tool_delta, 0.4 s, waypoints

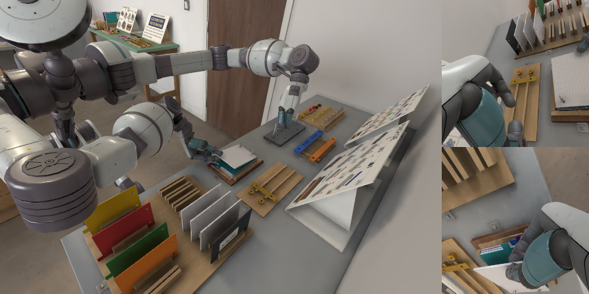R 17 524 617, 96 15 -22, -14 99 9, 0, tips 22 47 154, 26 70 155, 9 55 79. L 255 423 676, 0 100 0, 30 0 95, 12, tips 24 -35 133, 26 -81 135, 8 -54 93. Base. Camera 584, 4 62 79, 100 -6 0

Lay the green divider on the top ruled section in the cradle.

R503501503475501500506t500493499i498508499m500499509 L500500500500500500499t500500500i500500500m500499499 B500500500
